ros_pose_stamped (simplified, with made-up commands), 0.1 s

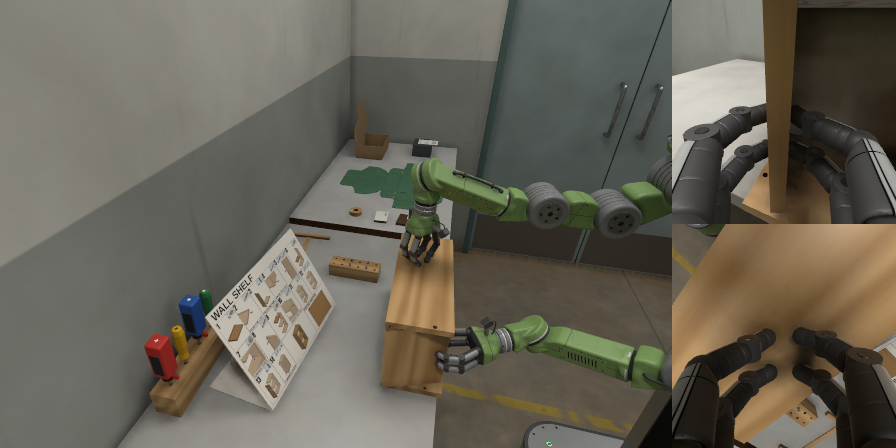R 675 -76 247, 1 0 -100, 67 74 1, 13, tips 18 -14 147, 18 15 147, -18 15 147, -18 -14 147. L 592 140 116, 91 39 -13, 39 -92 1, 9, tips 18 9 145, 18 -16 146, -18 -16 146, -18 9 145. Base. Camera 643 891 916, 24 -83 -51, -96 -27 -1
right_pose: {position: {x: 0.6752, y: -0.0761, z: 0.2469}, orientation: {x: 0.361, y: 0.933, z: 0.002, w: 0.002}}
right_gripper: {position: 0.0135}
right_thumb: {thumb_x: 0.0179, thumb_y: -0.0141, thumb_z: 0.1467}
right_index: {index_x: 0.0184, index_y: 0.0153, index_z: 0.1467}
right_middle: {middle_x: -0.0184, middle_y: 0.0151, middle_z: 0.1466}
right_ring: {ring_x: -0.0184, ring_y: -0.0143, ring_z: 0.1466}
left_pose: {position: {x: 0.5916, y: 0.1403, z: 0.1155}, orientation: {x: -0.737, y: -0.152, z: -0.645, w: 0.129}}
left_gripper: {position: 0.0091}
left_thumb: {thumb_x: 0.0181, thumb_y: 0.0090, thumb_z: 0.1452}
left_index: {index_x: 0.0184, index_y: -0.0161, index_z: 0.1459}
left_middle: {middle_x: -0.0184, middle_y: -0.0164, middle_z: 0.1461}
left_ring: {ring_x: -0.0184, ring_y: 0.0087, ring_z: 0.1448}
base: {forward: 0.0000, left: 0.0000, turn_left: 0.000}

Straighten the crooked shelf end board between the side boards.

right_pose: {position: {x: 0.6740, y: -0.0781, z: 0.2250}, orientation: {x: 0.363, y: 0.932, z: -0.003, w: 0.000}}
right_gripper: {position: 0.0205}
right_thumb: {thumb_x: 0.0188, thumb_y: -0.0176, thumb_z: 0.1488}
right_index: {index_x: 0.0184, index_y: 0.0186, index_z: 0.1485}
right_middle: {middle_x: -0.0184, middle_y: 0.0148, middle_z: 0.1467}
right_ring: {ring_x: -0.0184, ring_y: -0.0184, ring_z: 0.1477}
left_pose: {position: {x: 0.5907, y: 0.1449, z: 0.1055}, orientation: {x: -0.742, y: -0.141, z: -0.646, w: 0.115}}
left_gripper: {position: 0.0000}
left_thumb: {thumb_x: 0.0181, thumb_y: -0.0164, thumb_z: 0.1300}
left_index: {index_x: 0.0184, index_y: 0.0245, index_z: 0.1211}
left_middle: {middle_x: -0.0184, middle_y: 0.0263, middle_z: 0.1200}
left_ring: {ring_x: -0.0184, ring_y: -0.0258, ring_z: 0.1203}
